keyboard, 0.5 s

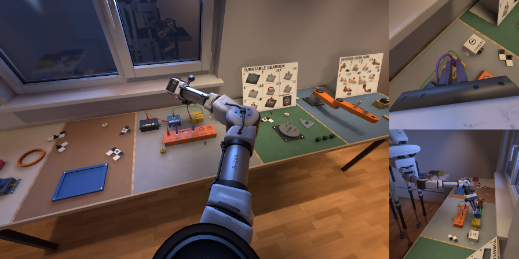R 0 485 740, 39 70 60, 89 -13 -43, 10. Base. Head 10 44. Camera 1409, 0 69 72, 100 0 0

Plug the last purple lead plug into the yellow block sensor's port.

> f59 w26 i7 e7 j4 x10
